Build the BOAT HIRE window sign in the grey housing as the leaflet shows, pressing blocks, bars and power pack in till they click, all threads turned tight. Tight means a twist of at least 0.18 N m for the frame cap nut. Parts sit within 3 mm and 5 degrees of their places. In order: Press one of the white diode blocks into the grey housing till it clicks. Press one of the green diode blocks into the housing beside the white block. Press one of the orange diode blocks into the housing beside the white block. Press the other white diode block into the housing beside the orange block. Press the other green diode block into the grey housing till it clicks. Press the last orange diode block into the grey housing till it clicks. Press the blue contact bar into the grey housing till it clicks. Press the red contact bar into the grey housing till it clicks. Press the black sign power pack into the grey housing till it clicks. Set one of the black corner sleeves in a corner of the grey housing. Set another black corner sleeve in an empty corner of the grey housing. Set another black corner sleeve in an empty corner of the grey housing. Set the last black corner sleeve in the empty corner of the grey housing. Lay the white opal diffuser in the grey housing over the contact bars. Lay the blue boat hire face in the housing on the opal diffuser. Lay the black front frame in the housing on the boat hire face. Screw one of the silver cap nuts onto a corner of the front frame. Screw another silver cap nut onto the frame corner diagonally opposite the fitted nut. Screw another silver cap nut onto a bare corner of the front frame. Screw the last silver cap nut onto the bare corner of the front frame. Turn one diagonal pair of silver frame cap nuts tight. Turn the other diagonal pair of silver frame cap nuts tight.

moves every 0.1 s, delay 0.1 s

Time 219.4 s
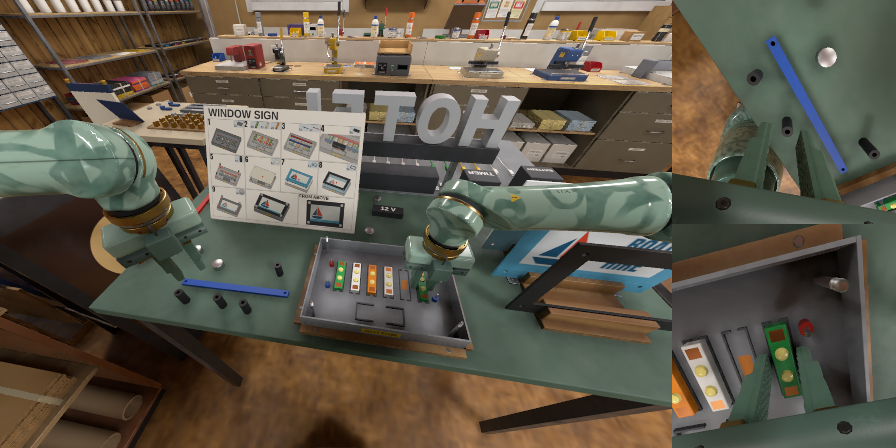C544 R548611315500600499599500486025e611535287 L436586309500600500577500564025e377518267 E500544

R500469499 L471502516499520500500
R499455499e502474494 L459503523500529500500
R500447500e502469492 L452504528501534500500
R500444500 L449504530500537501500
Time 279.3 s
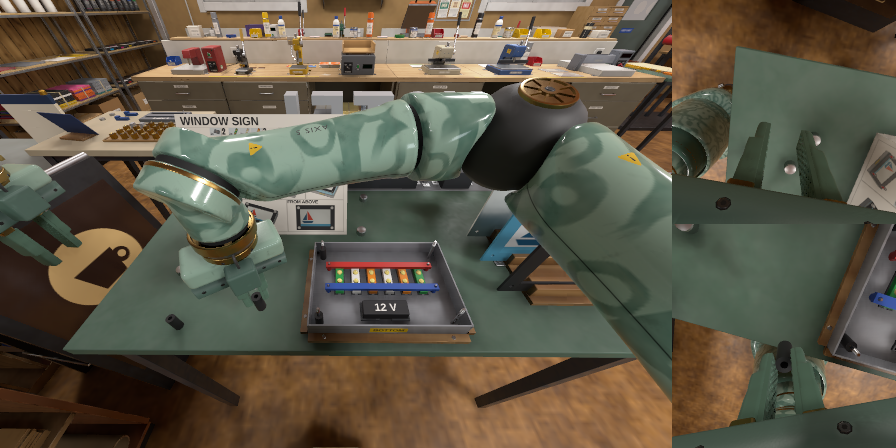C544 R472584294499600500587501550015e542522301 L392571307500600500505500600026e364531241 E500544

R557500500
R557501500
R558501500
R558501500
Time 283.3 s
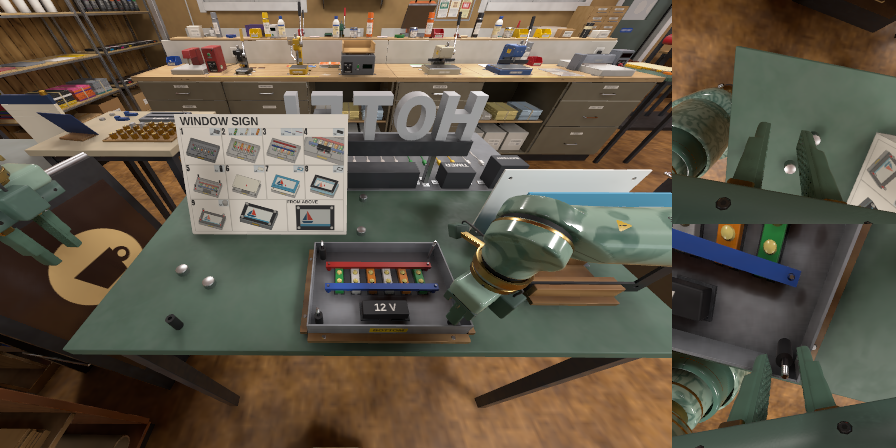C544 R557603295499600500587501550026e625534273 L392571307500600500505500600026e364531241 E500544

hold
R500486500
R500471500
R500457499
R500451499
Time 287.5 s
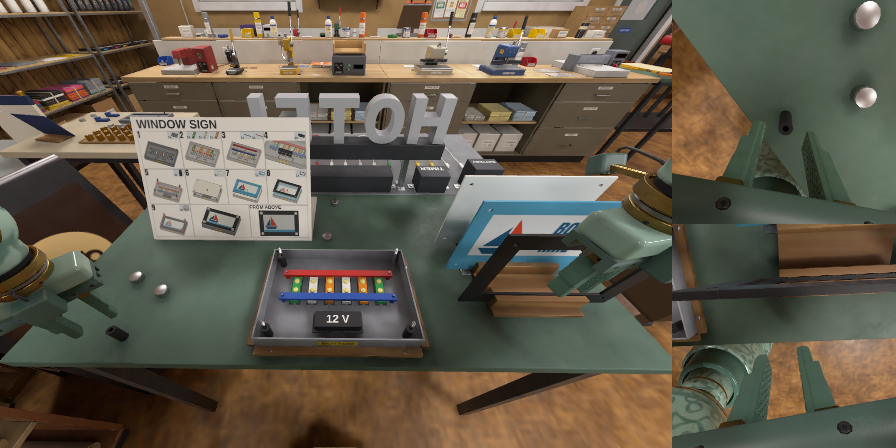C544 R581571290500600500598500518026e637529246 L400597290500600500571500570036e363545227 E500544

hold
hold
hold
L503508500
L505516499501499500500
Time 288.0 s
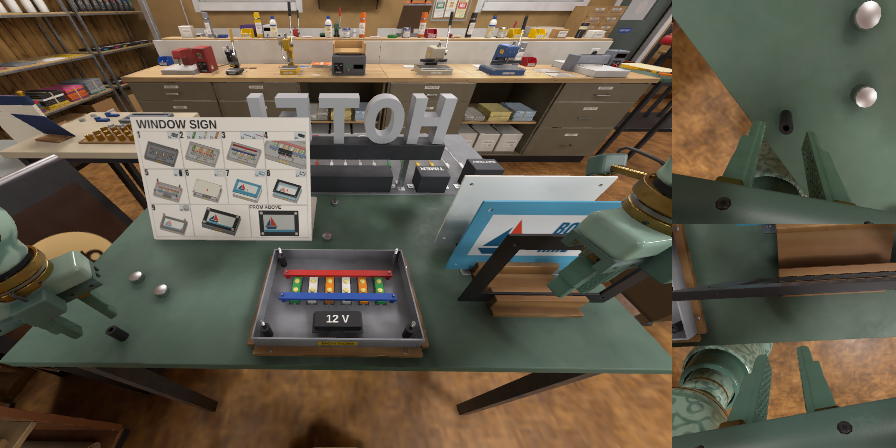C544 R580571290500600500599500517026e637529246 L400596290500600500571500570036e363545227 E500544

L504519499
L502516499
L501509500
L500503500
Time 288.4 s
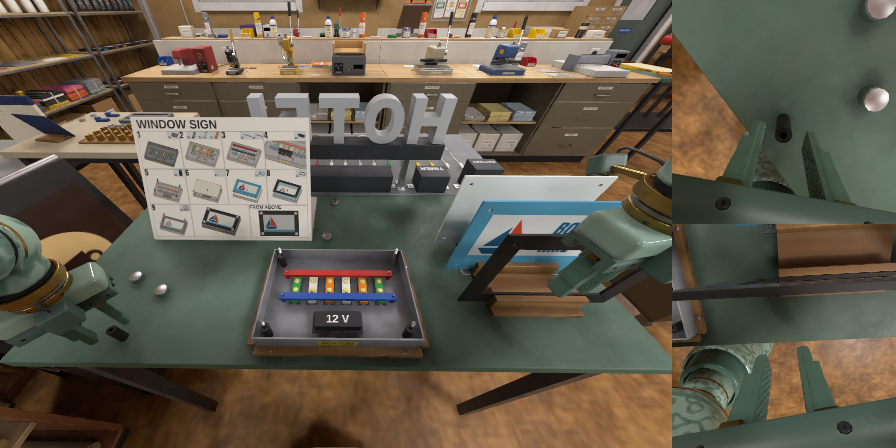C544 R580571290500600500599500517026e637529246 L401604290500600500571500571036e363545228 E500544

hold
L500499500500500500464
L500499500
hold
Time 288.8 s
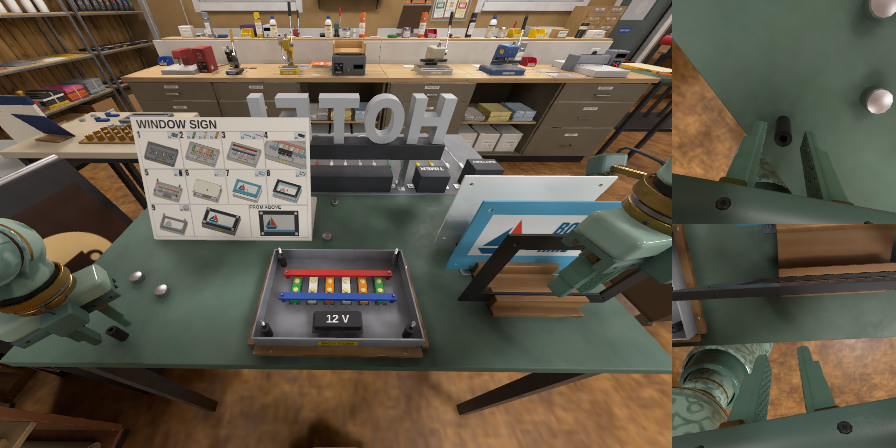C544 R580571290500600500599500517026e637529247 L401605290500600500571500571018e363545228 E500544

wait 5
L501500499
hold
hold
L500500500
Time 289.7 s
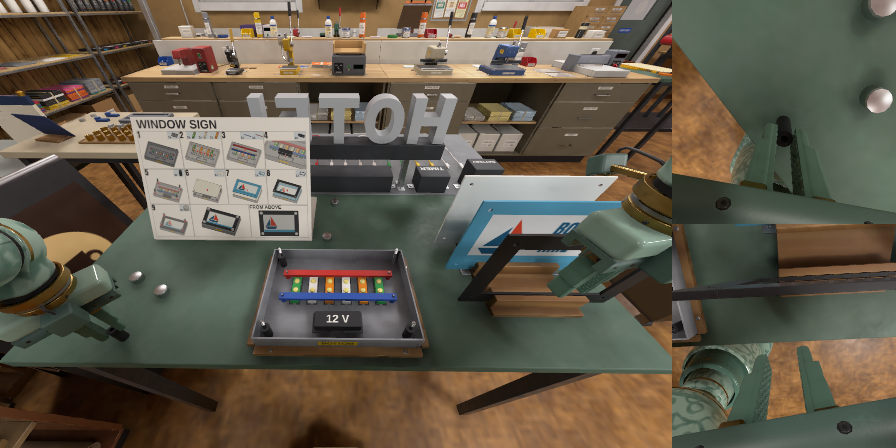C544 R580571290500600500599500517026e637529247 L402605290500600500571500571014e363545228 E500544

hold
L500498500
L500485500
L501471500
L505459501
L512455504500502500500
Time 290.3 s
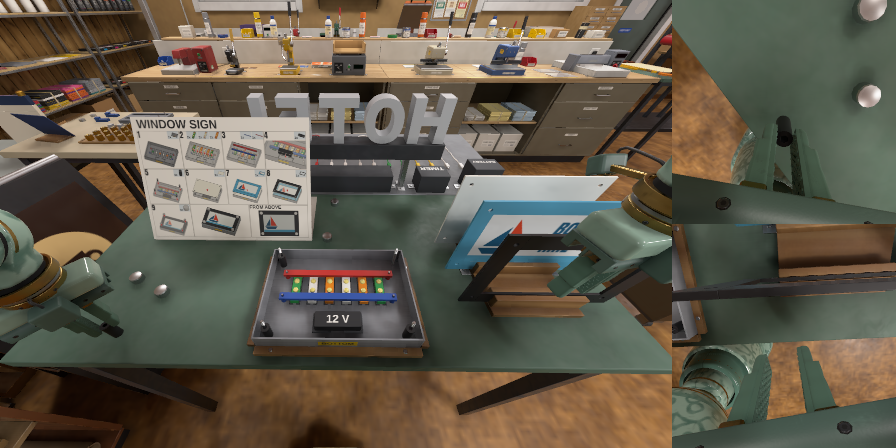C544 R580571290500600500599500517026e637529246 L402598290500600501571499571014e363545228 E500544

L528465509500509500500
L543480513499517500500
L552491516499520500500
L555497517500520499500
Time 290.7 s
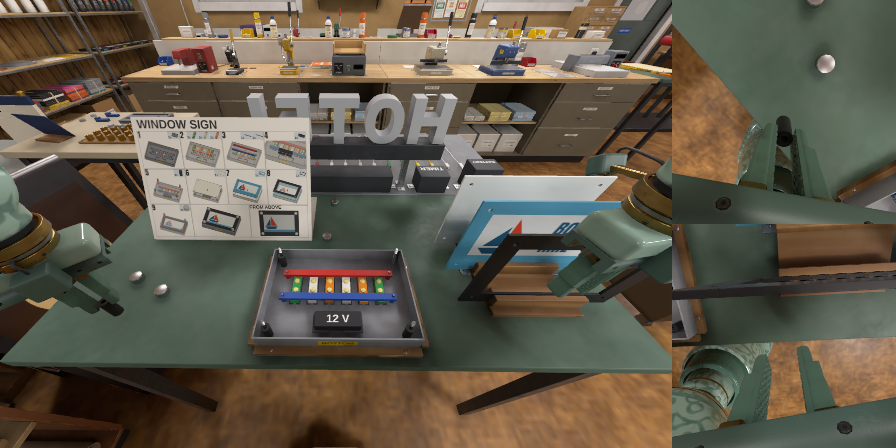C544 R580571290500600500599500517026e637529247 L413584293499600500579500561014e364535240 E500544

L556499517501519499500
R500499500 L556500517500519499500
L557500517500519499500
L556500517500519498500
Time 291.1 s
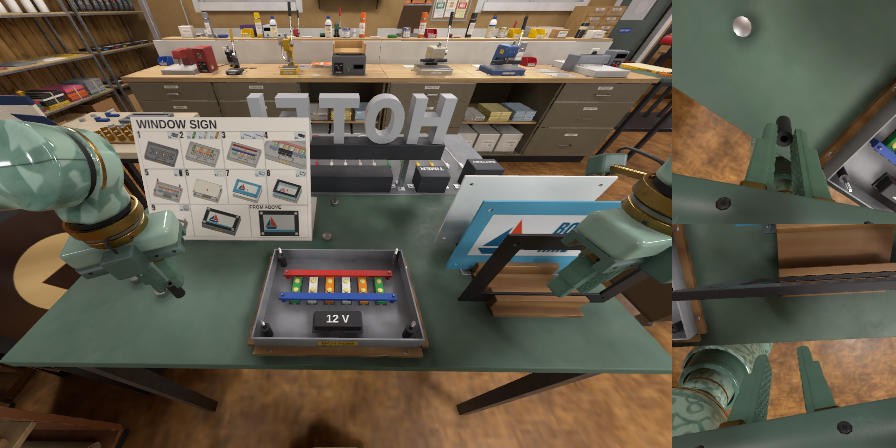C544 R580571290500600500599500517026e637529247 L436583301499600500593501536014e374524264 E500544

L556500517501519498500
L556500517501519499500
L556500517500519499500
L555500517500519499500
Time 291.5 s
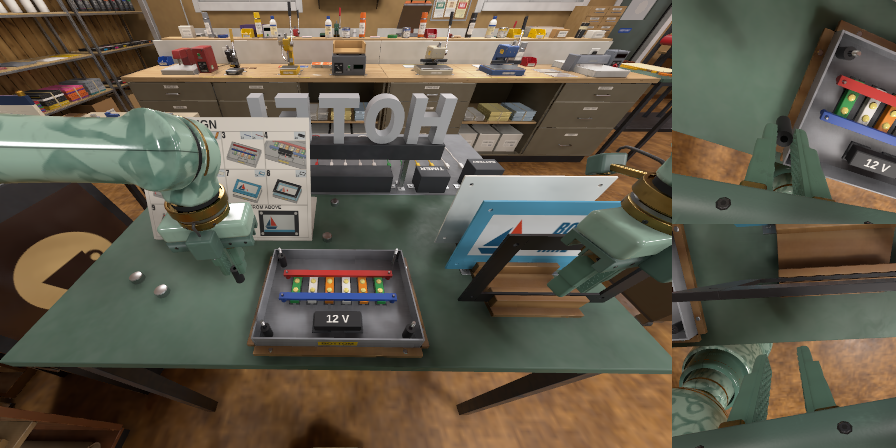C544 R580571290500600500599500517026e637529247 L460583308499600500600501509014e392519285 E500544

L555500517501519499500
L556500517501519499500
L556500517501519499500
L555500517500519499500
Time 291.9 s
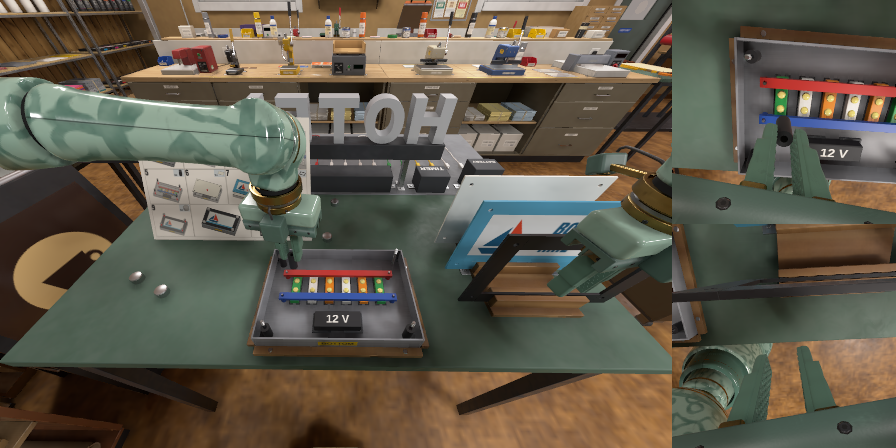C544 R580571290500600500599500517026e637529247 L484583315500600500598500481014e414519298 E500544

L555500517500519500500e555515514
L555500517501519500500e554515509
L555501517501519499500
L554501517501518499500
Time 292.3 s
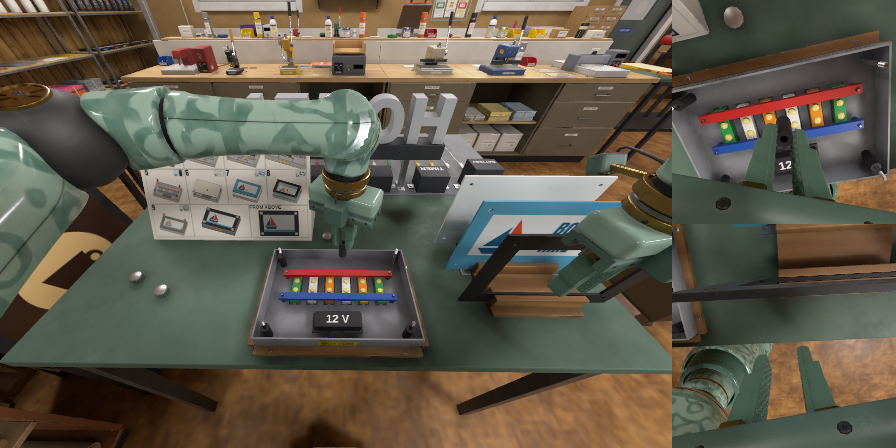C544 R580571290500600500599500517026e637529247 L508583322499600499589500454014e438524304 E500544

L549502516501518500500
L542505513501517500500
L530511509501511499500
L518514506
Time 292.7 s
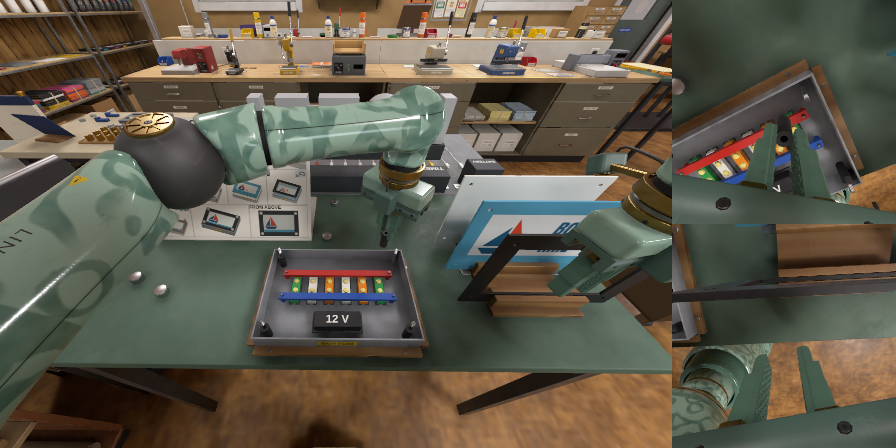C544 R580571290500600500599500517026e636529247 L529584329499600499573500432014e462530302 E500544

L508510503
L502503501501501500500
hold
hold
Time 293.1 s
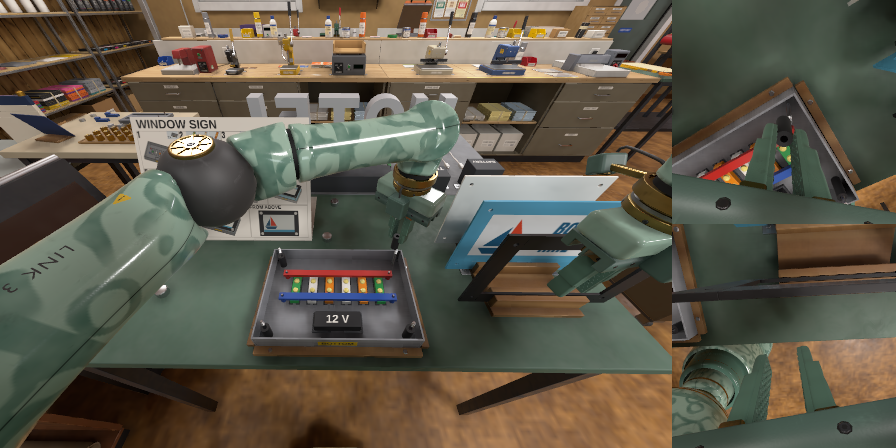C544 R580571290500600500599500517026e636529247 L534588330500600500570500429014e468534300 E500544

hold
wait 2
L503501498
L505503496500500499500
L504504497
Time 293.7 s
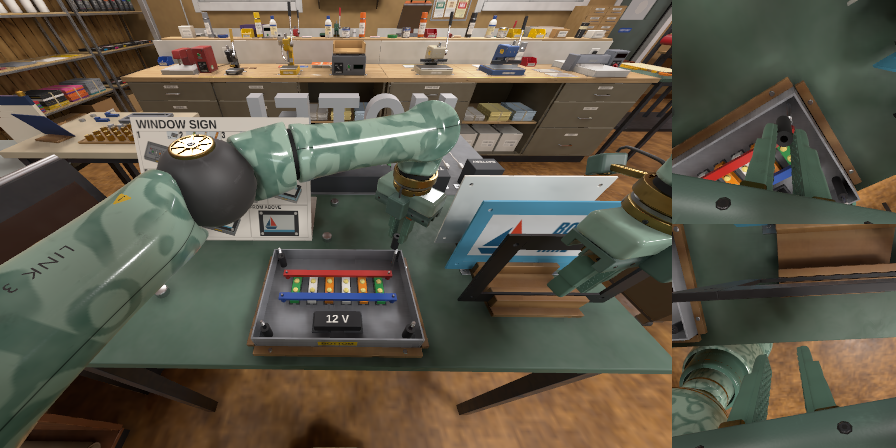C544 R580571290500600500599500517026e637529247 L535588330500600500570500429014e468534300 E500544

L501506498
hold
hold
L501501499
